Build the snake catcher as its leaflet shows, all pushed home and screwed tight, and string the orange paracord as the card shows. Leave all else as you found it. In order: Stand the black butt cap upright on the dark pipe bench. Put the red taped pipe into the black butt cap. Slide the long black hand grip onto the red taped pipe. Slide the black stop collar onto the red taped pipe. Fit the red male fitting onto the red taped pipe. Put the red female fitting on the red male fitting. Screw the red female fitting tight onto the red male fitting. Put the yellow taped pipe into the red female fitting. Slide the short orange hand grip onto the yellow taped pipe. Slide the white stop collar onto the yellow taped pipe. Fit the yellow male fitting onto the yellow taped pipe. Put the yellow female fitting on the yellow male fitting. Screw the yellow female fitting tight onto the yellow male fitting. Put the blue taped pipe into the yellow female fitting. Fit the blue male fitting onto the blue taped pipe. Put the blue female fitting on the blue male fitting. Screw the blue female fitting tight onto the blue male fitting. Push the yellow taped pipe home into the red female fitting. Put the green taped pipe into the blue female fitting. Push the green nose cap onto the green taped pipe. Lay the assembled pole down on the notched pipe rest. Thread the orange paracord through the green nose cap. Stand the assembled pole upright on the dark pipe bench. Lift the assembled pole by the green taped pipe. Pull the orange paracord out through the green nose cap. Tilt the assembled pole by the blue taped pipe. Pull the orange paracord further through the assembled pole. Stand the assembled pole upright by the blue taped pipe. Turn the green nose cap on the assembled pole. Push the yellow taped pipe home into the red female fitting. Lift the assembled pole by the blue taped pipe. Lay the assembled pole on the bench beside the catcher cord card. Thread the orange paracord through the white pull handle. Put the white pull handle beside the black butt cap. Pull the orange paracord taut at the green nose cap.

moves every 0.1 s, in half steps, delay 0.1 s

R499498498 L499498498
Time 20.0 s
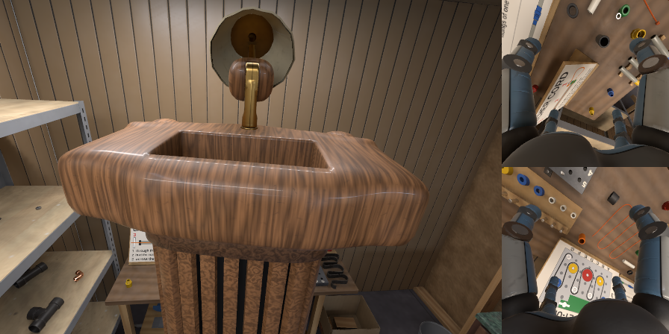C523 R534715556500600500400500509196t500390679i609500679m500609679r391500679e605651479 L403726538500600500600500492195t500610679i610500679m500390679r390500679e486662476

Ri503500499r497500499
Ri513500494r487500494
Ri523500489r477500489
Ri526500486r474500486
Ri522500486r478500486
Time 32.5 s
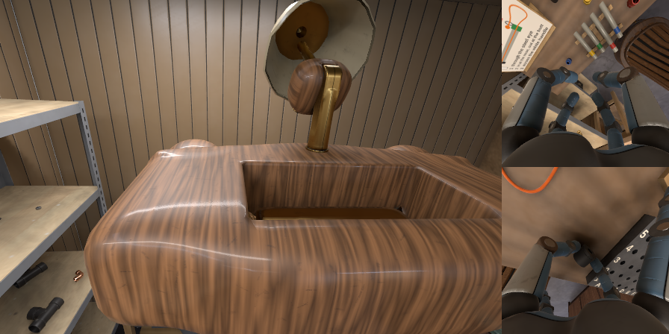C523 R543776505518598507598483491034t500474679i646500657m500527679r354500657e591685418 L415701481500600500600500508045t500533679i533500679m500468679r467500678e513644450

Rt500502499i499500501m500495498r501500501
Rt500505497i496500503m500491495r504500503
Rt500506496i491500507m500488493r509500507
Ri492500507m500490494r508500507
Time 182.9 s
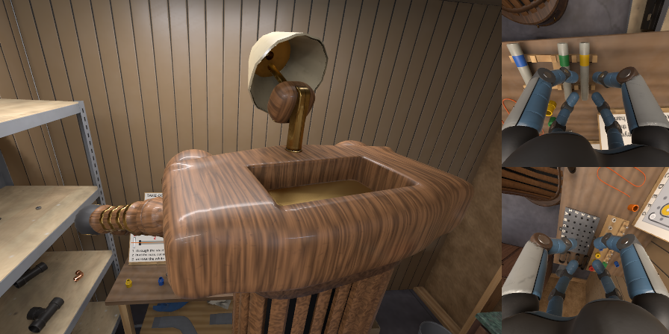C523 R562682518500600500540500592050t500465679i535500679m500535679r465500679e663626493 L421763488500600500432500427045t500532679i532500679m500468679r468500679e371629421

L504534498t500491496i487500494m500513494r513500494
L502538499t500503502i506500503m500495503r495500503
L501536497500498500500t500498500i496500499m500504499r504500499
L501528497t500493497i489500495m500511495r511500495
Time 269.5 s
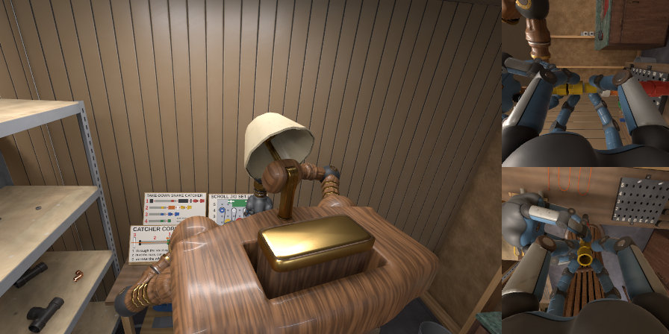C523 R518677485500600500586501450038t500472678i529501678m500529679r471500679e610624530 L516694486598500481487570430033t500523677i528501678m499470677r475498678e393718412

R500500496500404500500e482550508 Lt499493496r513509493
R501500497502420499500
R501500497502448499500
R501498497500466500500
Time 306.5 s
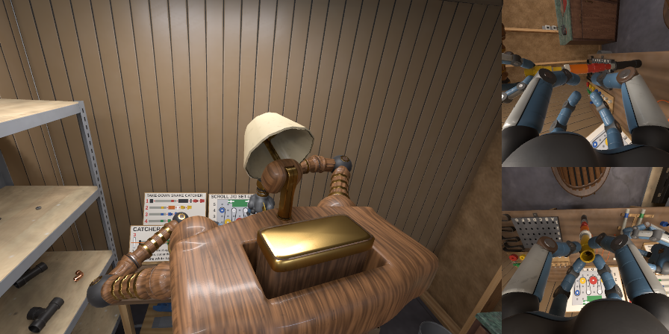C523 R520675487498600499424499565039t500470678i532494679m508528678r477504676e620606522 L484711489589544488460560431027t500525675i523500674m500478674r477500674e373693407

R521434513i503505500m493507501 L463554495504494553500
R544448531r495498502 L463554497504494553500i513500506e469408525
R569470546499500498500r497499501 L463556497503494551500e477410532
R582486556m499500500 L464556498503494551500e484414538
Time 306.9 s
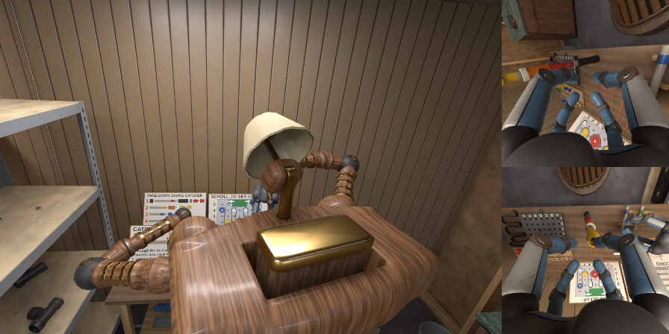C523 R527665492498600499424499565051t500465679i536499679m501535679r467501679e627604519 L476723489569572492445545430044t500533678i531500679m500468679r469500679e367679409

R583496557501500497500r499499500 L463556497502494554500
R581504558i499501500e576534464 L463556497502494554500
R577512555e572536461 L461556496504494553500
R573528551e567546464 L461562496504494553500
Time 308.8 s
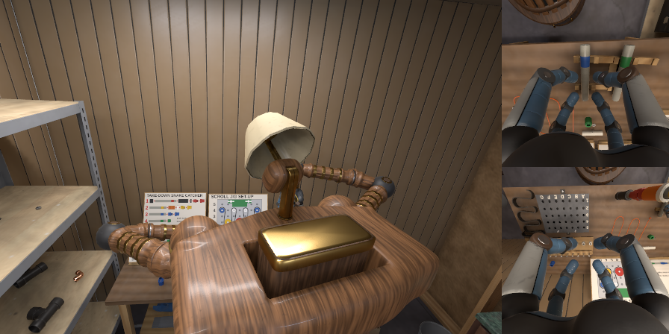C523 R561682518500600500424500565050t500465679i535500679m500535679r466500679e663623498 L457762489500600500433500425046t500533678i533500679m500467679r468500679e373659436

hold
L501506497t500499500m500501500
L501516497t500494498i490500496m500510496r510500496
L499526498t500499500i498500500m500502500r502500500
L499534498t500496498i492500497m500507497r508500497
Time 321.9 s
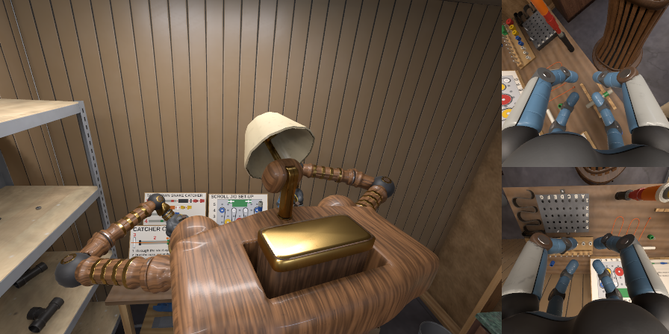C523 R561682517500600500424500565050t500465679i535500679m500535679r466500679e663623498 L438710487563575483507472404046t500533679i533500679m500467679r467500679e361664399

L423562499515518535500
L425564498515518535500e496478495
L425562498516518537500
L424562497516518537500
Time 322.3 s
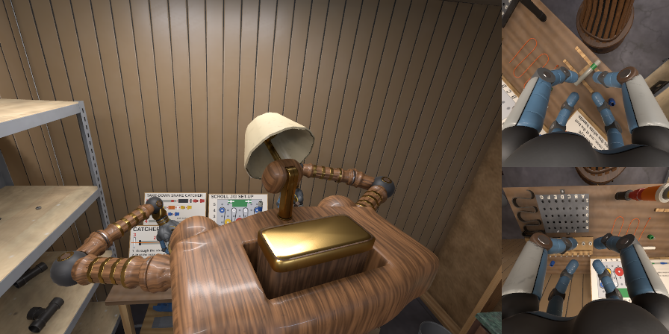C523 R561682517500600500424500565050t500465679i535500679m500535679r466500679e663623498 L420725487541590486499485401046t500533679i533500679m500467679r467500679e360661397

L422562497515518535500
L425564498515516535500e498492490
L429568499515516533500e497496484
L442574497512514527500e501514488
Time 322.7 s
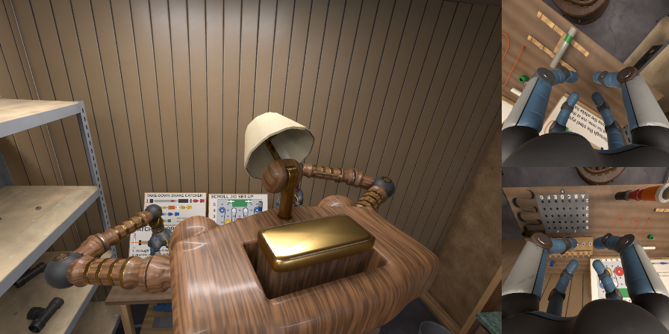C523 R561682517500600500424500565050t500465679i535500679m500535679r466500679e663623498 L402740487516598493489495401046t500533679i533500679m500467679r467500679e359659393

L458578499512510521500e505524496
L478570501508506512500
L494552501
L500530500502500504500
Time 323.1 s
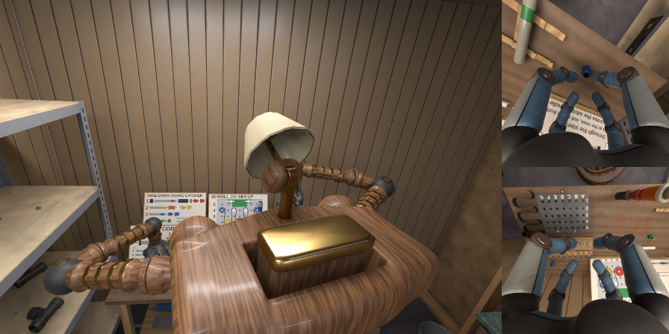C523 R561682517500600500424500565050t500465679i535500679m500535679r466500679e663623498 L392756488502600500481500402046t500533679i533500679m500467679r467500679e359664391

L501512497
hold
hold
hold
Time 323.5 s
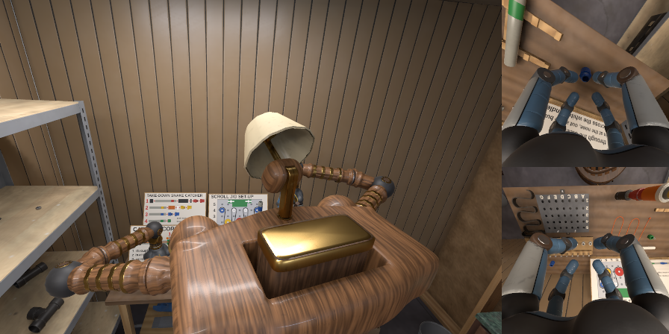C523 R561682517500600500424500565050t500465679i535500679m500535679r466500679e663623498 L391761488500600500481500402046t500533679i533500679m500467679r467500679e360666391

hold
L502498499
L503498501
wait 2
Lm500501500r502500500
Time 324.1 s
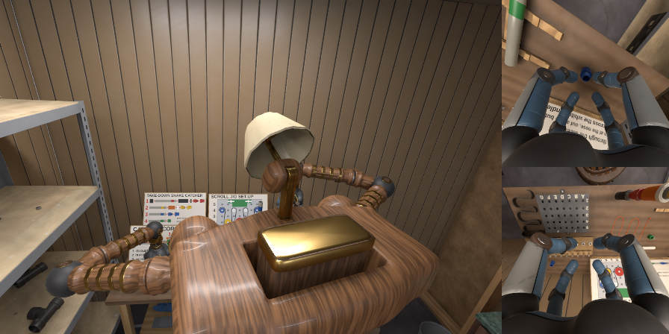C523 R561682517500600500424500565050t500465679i535500679m500535679r466500679e663623498 L392761488500600500481500402046t500533679i533500679m500467679r467500679e360666391

L501508497t500498499i497500499m500504498r504500498
L501518497t500495498i493500497m500508497r509500496
L502532499t500499499i498500499m500502499r503500499
L502542499t500497499i496500499m500504499r505500499
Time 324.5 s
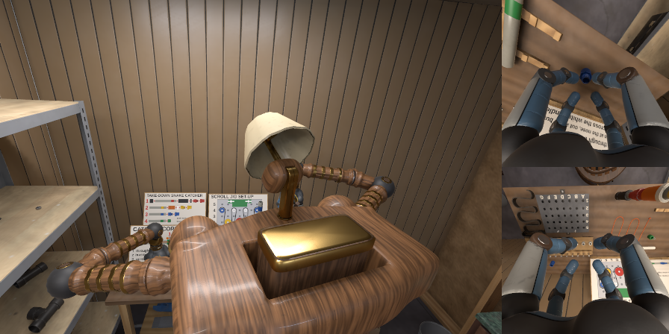C523 R561682517500600500424500565050t500465679i535500679m500535679r466500679e663623498 L391763488500600500481500402038t500530678i529500677m500472677r473500677e360667391

L501546497t500502501i503500502m500496502r495500502e507522510
L499544498
L501534497
L501522497t500501501r498500501
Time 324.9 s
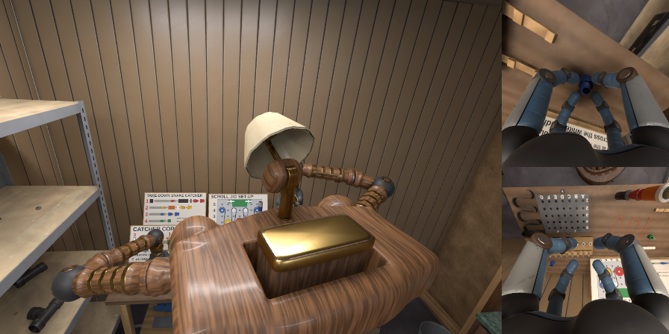C523 R561682517500600500424500565050t500465679i535500679m500535679r466500679e663623498 L392774488500600500481500402041t500531678i530500678m500470679r470500678e362672392

L501510497
hold
hold
hold
Lt500495500i495500500m500505500r505500500
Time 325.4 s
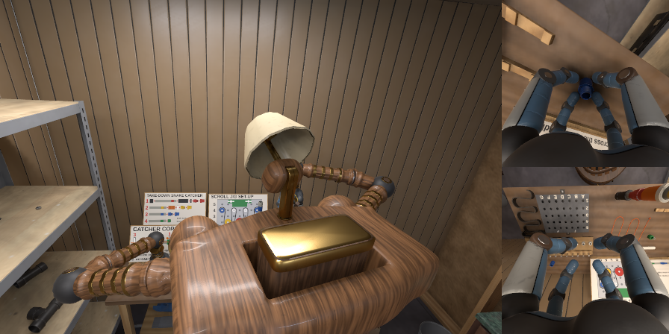C523 R561682517500600500424500565050t500465679i535500679m500535679r466500679e663623498 L392776488500600500481500402043t500532679i531500679m500469679r469500679e362674392

hold
Lt500495500m500505500r506500500
Lt500495500i495500500m500506500r506500500
Lt500495500i495500500m500505500r506500500
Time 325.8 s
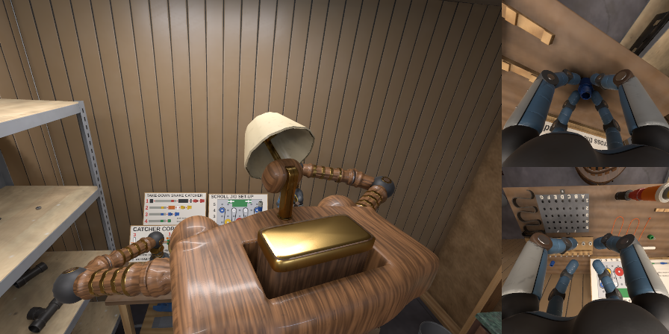C523 R561682517500600500424500565050t500465679i535500679m500535679r466500679e663623498 L392776488500600500481500402033t500526679i526500679m500474679r474500679e362674392

Lt500495500i495500500m500506500r506500500
Lt500494500i495500500m500506500r506500500
Lt500496498i495500497m500506497r506500497
Lt500492495i487500493m500513492r513500492
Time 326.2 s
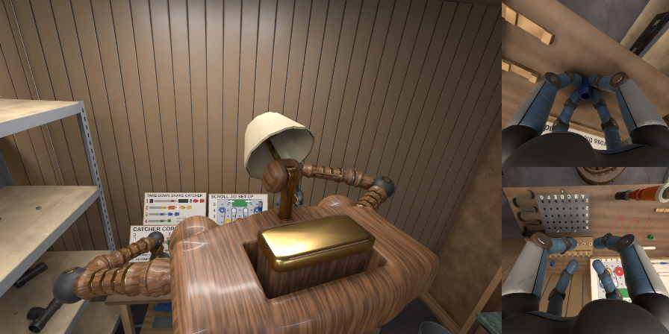C523 R561682517500600500424500565050t500465679i535500679m500535679r466500679e663623498 L392776488500600500481500402025t500522680i523500680m500477680r478500681e362674392

Lt500487491i480500488m500520487r520500487
Lt500486492m500520488r520500488
Lt500487493
hold
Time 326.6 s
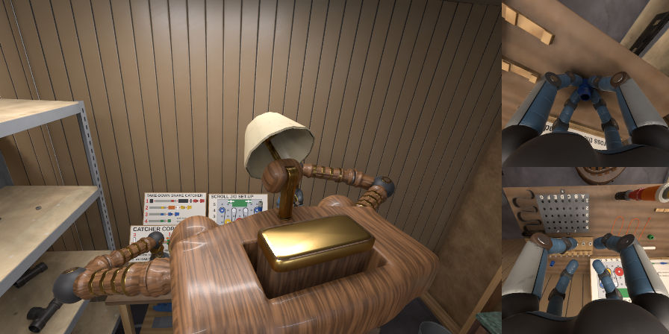C523 R561682517500600500424500565050t500465679i535500679m500535679r466500679e663623498 L392776488500600500481500402022t500521678i522500678m500479678r480500678e362674392

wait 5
R501496497 L499494498
R501488497e497490503 L499486498e501488506
R501476497e497478503 L502476499e501476506
R501466497e497468503 L502466499e501466508
R501458497e497462503 L501458497e501460506
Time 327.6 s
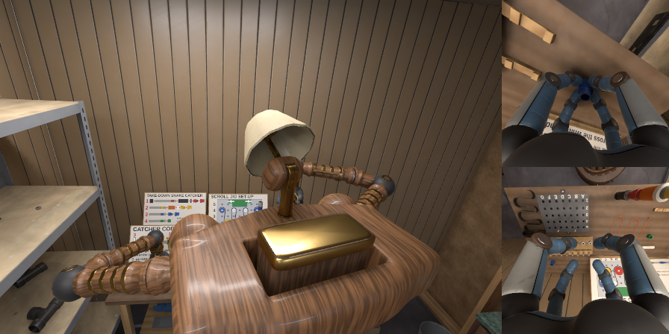C523 R561679517500600500424500565050t500465679i535500679m500535679r466500679e663620498 L391773488500600500481500402022t500521678i522500678m500479678r480500678e362671392

R502450499e497456503 L501448497e500456504
R502448499e497454503 L501446497e500456504
R501454497e497458503 L502452499e501458506
R501458497e497462503 L502458499e501462506
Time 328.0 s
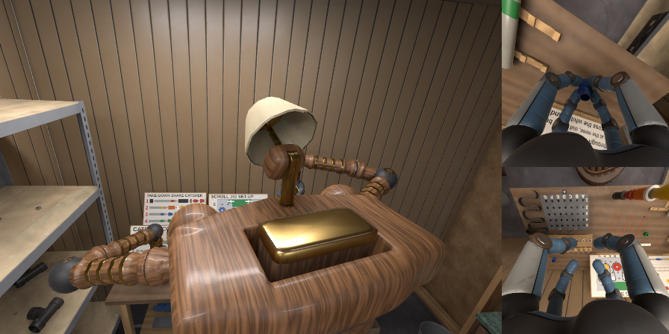C523 R561667518500600500424500565050t500465679i535500679m500535679r466500679e663608498 L391761488500600500481500402022t500521678i522500678m500479678r480500678e362659392

R501462497e497464503 L500462500e501466506
R501464497e497466503 L499464498e502466505
R501462497e497464503 L501462497e502464505
R503458497e497462503 L501458497e501462506
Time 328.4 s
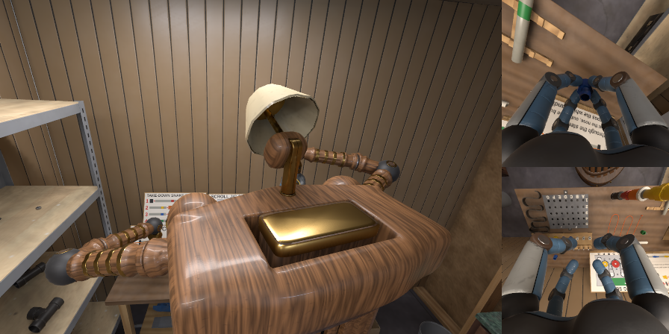C523 R561660518500600500424500565050t500465679i535500679m500535679r466500679e663601498 L391754488500600500481500402022t500521678i522500678m500479678r480500678e362653392

R503460497e497464503 L501460497e501464506
R501464497e497466503 L501462497e502466505
R501460497e495464504 L502460499e501464506
R501462497e497466503 L502462499e501464506
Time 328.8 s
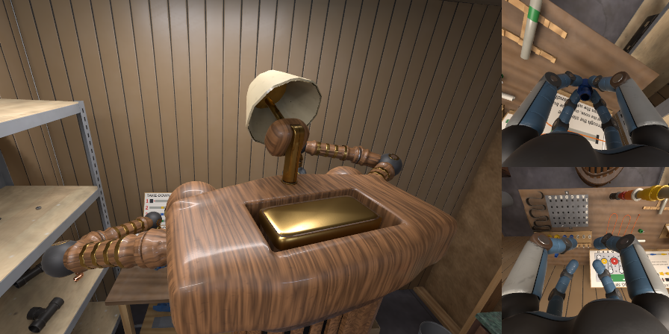C523 R561651517500600500424500565050t500465679i535500679m500535679r466500679e663593498 L391745488500600500481500402022t500521678i522500678m500479678r480500678e362644392

R501464497e497466503 L501464497e502466505
R501462497e497462503 L501462497e502464505
R501458497e497460503 L501458497e501462506
R501462497e497466503 L501462497e501464506
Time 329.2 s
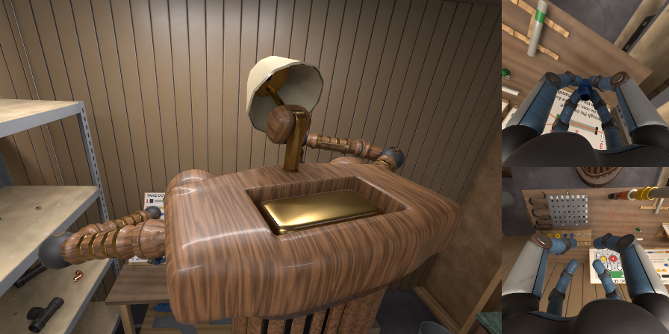C523 R561643518500600500424500565050t500465679i535500679m500535679r466500679e663584498 L391737488500600500481500402022t500521678i522500678m500479678r480500678e362636392

R501468497e497470503 L502468499e503468507
R501478497e498472505 L502476499e504472509
R504488498 L501486497
Li481499489
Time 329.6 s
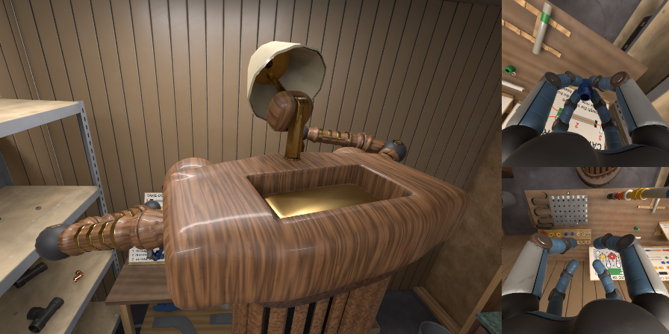C523 R561636517500600500424500565050t500465679i535500679m500535679r466500679e663577498 L391730488500600500481500402022t500521678i522500678m500479678r480500678e362628392

R501498497
hold
hold
L504496498
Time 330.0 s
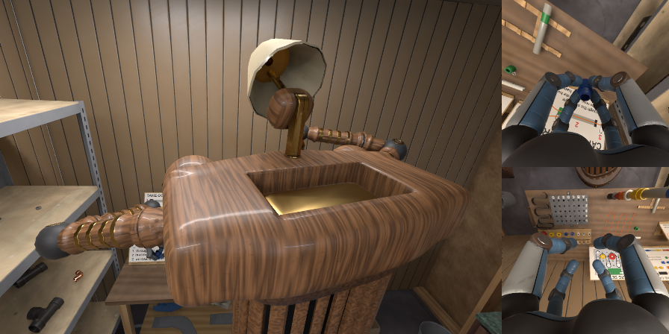C523 R561636518500600500424500565050t500465679i535500679m500535679r466500679e663577498 L391730488500600500481500402022t500521678i521500678m500479678r480500678e362628392

L513484499
L528470499
L546452499
L562438501
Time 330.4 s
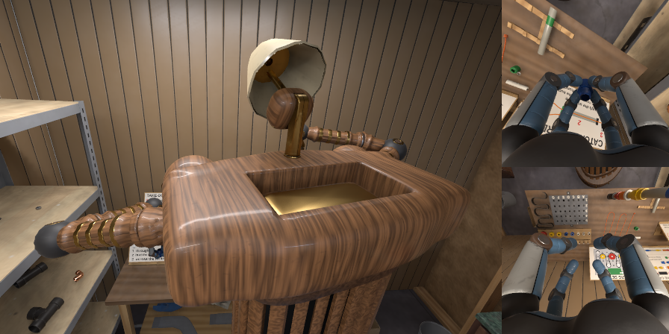C523 R561636518500600500424500565050t500465679i535500679m500535679r466500679e663577498 L396726488500600500481500402022t500521678i521500678m500479678r480500678e362627393

L571430501
L573426502e497468538
L572424501
L572424501
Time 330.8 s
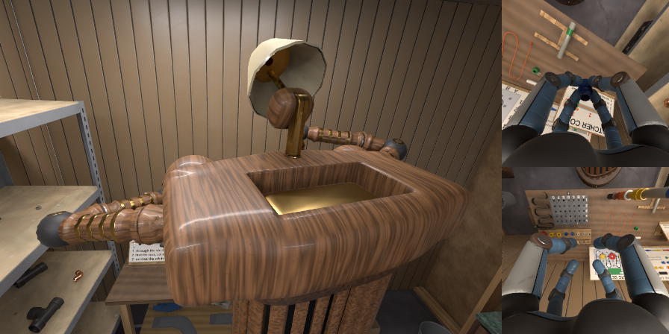C523 R561636518500600500424500565050t500465679i535500679m500535679r466500679e663576498 L411710488500600501482501402022t500521678i521500678m500479678r480500678e361621397

L574426500
L574426500
L574424500e508468558
L575424502e511464563
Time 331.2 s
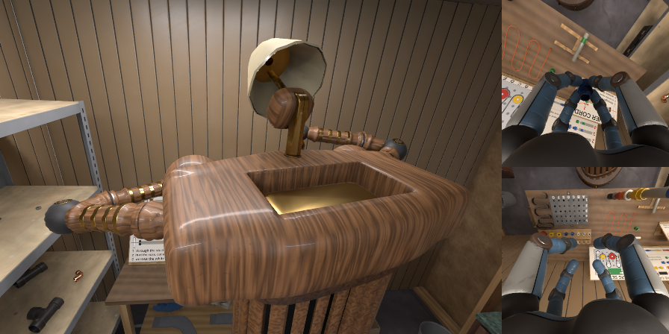C523 R561636518500600500424500565050t500465679i535500679m500535679r466500679e663576498 L427693489500600501482501402022t500521678i521500678m500479678r480500678e361616406

L573424502
L573426502
L574426500
L574424500e525460572
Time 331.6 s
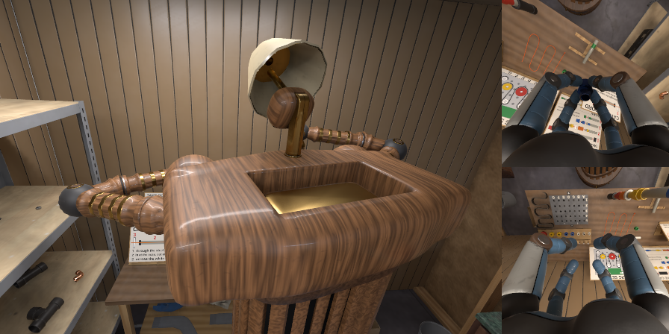C523 R561636518500600500424500565050t500465679i535500679m500535679r466500679e663576498 L443677489500600501482501402022t500521678i521500678m500479678r480500678e364608419

L572424501e527454571
L572426501
L574426500499502498500
L572424501
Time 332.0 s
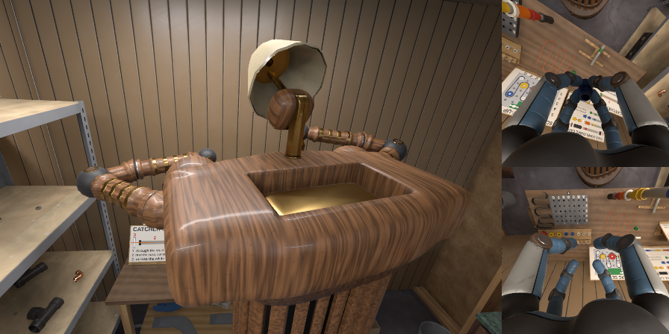C523 R561636518500600500424500565050t500465679i535500679m500535679r466500679e663577498 L460660490500600501481501402022t500521678i521500678m500479678r480500678e370599434

L572424501
L572426501e546450565
L574428500e553446564
L577430501e556450562
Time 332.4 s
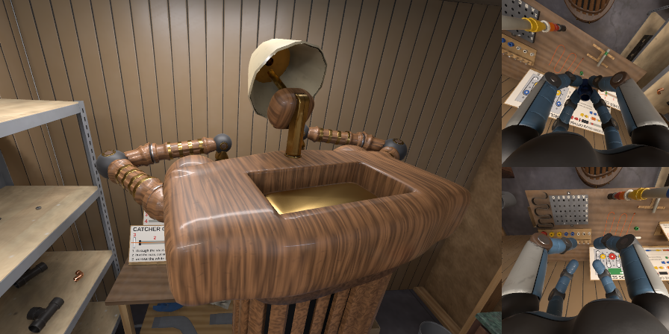C523 R561636518500600500424500565050t500465679i535500679m500535679r466500679e663576498 L476644490500600500481500402022t500521678i521500678m500479678r480500678e379588449

L583440500
L590450499
L594468500
L597484501500500500500e580476563
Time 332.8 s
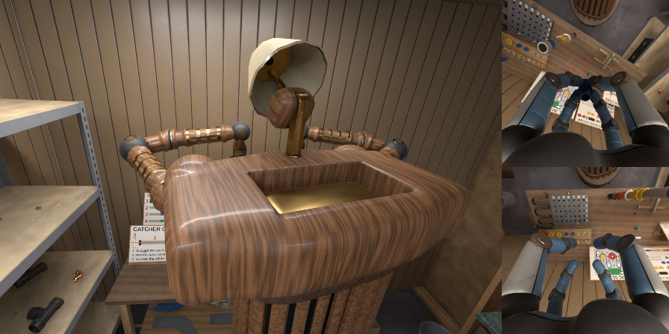C523 R561636518500600500424500565050t500465679i535500679m500535679r466500679e663576498 L495631491500600500481500402022t500521678i521500678m500479678r480500678e394577463

L592498501e580484556
L582508498e569494546
L556518497e544508531
L526522495
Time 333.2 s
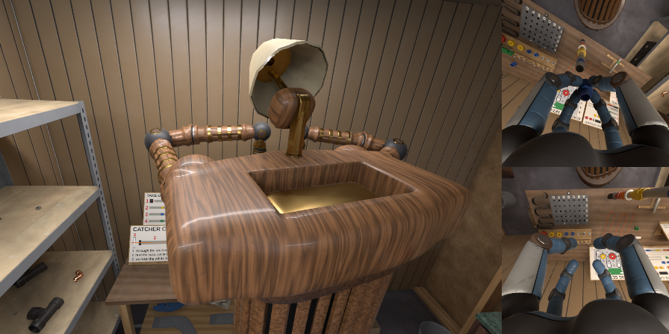C523 R562636518500600500424500565050t500465679i535500679m500535679r466500679e663576498 L515632491499600500481499402022t500521678i521500678m500479678r480500678e412573476

L505514496
hold
hold
hold
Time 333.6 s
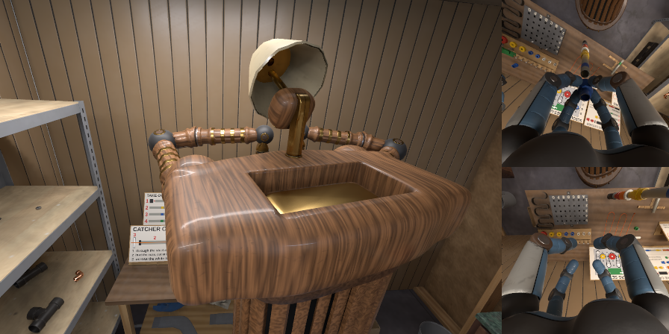C523 R561636518500600500424500565050t500465679i535500679m500535679r466500679e663576498 L517634491499600500481500402022t500521678i521500678m500479678r480500678e415575478

hold
L501500497
L500500496
L498500495
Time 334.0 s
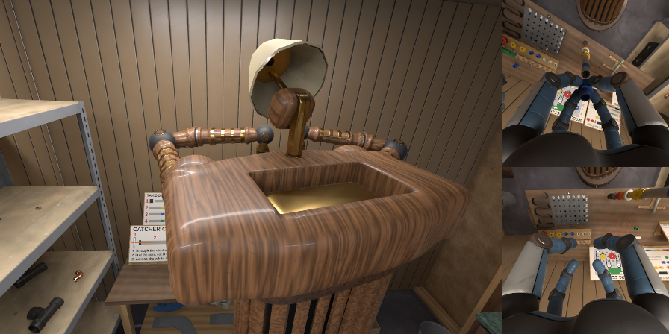C523 R562636518500600500424500565050t500465679i535500679m500535679r466500679e663576498 L518635491500600500481500402022t500521678i521500678m500479678r480500678e415575478

hold
hold
hold
hold
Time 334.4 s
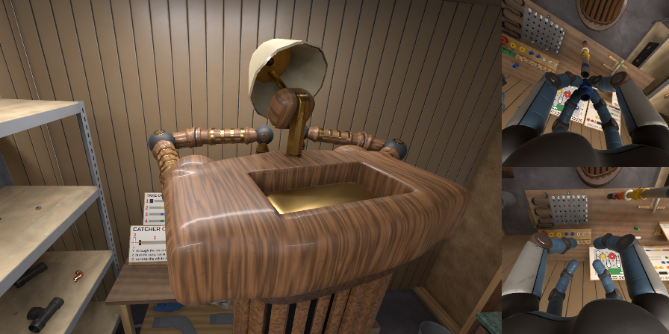C523 R561636518500600500424500565050t500465679i535500679m500535679r466500679e663576498 L517635491500600500481500402022t500521678i521500678m500479678r480500678e415575478

L502500495
L502500490
L503502488
L505502487
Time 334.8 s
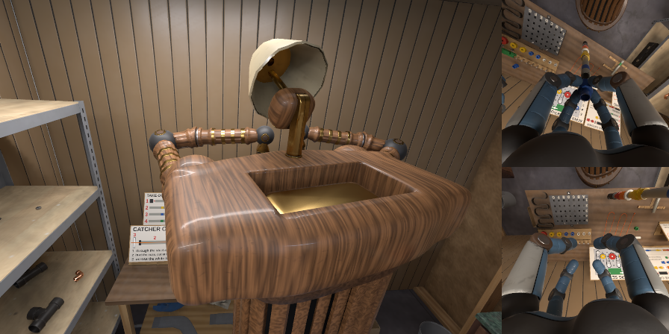C523 R562636518500600500424500565050t500465679i535500679m500535679r466500679e663576498 L518635490500600500481500402022t500521678i521500678m500479678r480500678e415575478

L505502487
L503502488
L503502488
L504502489
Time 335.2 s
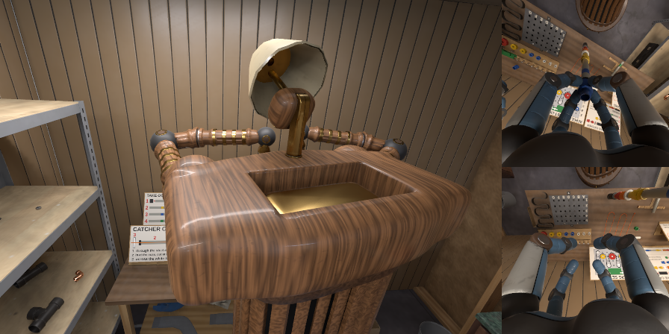C523 R561636518500600500424500565050t500465679i535500679m500535679r466500679e663576498 L519636488500600500481500402022t500521678i521500678m500479678r480500678e416575479

L501506493
L498510495
L498510496
L498510496
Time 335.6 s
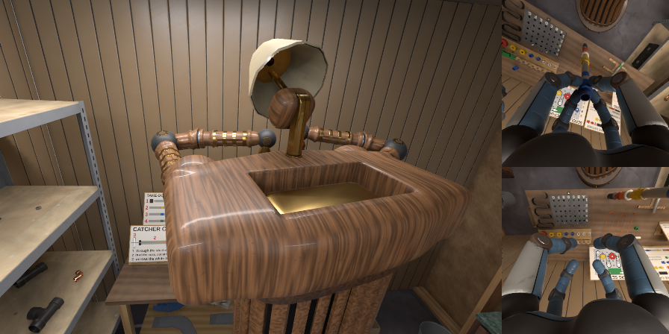C523 R561636518500600500424500565050t500465679i535500679m500535679r466500679e663576498 L520638487500600500481500402022t500521678i521500678m500479678r480500678e417576479

L498510496
L498510496
L498506496
L498502496
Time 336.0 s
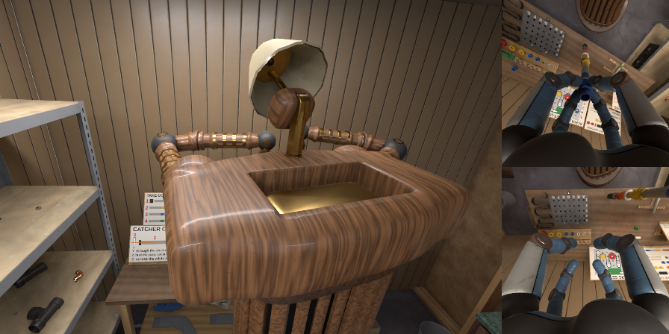C523 R561636518500600500424500565050t500465679i535500679m500535679r466500679e663576498 L520640488500600500481500402022t500521678i521500678m500479678r480500678e417577479

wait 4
L498498495
hold
L496498495
hold
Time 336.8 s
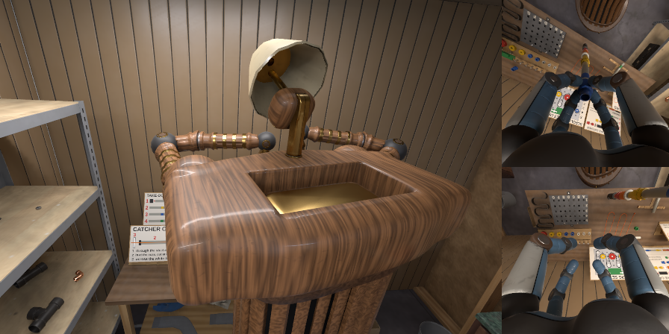C523 R561636518500600500424500565050t500465679i535500679m500535679r466500679e663576498 L520640487500600500481500402022t500521678i521500678m500479678r480500678e417578479

L498498496
hold
Lt501481488i473500483m500528482r527500483
Lt501475484i465500476m500536475r535500476
Lt501474483i464500475m500536474r536500474
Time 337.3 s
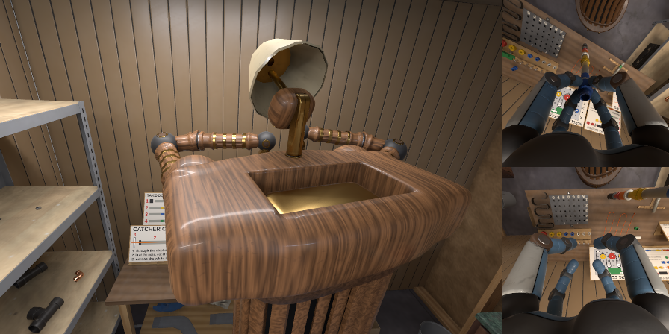C523 R561636518500600500424500565050t500465679i535500679m500535679r466500679e663576498 L520640487500600500481500402022t500520678i521500678m500479678r480500678e417578479

hold
L498500496
L498506496
L498510496
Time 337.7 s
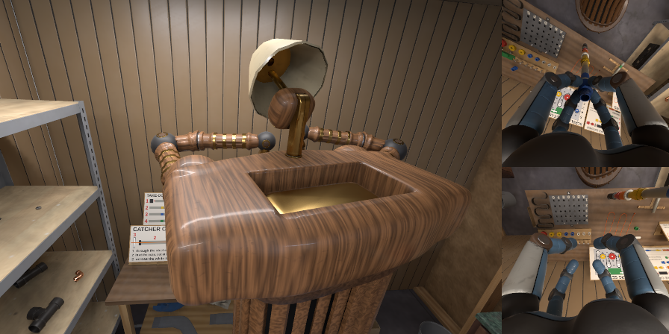C523 R561636518500600500424500565050t500465679i535500679m500535679r466500679e663576498 L520641487500600500481500402021t500520678i521500677m500479678r480500678e417578479

L498510496
L498510496
L498510496
L498510495
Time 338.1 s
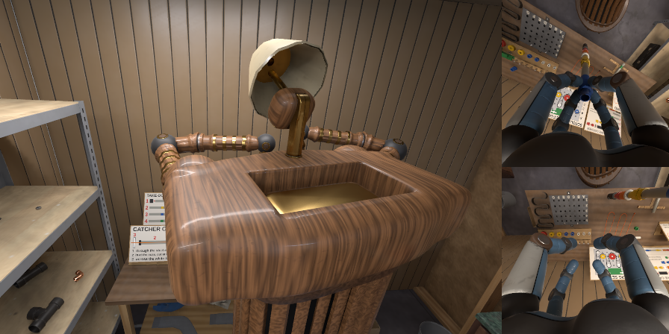C523 R561636518500600500424500565050t500465679i535500679m500535679r466500679e663576498 L520643488500600500481500402021t500520678i521500677m500480678r480500678e416579480

R498498496 L498514495e500502500
L497518497
L497522497
L497526497
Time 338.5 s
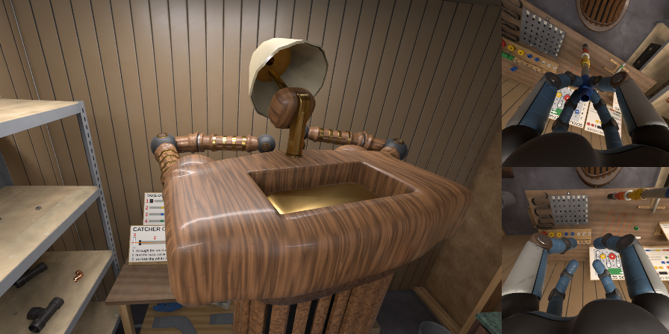C523 R562636517500600500424500565050t500465679i535500679m500535679r466500679e663576498 L520644487500600501481500402021t500520677i521500677m500480677r480500677e416579479

L497528497
L497500499500500500500
L497498497
hold
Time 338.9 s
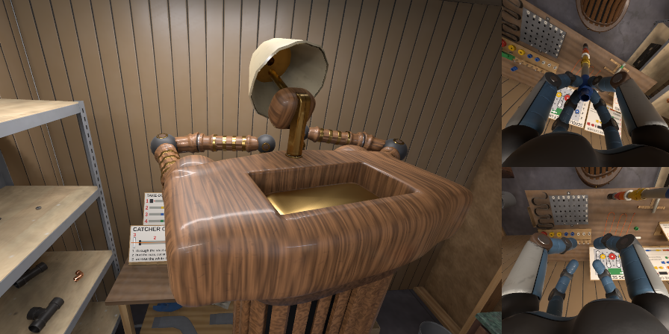C523 R561636518500600500424500565050t500465679i535500679m500535679r466500679e663576498 L520643488500600501481501402021t500520677i521500677m500479677r480500677e416579479

hold
hold
hold
hold
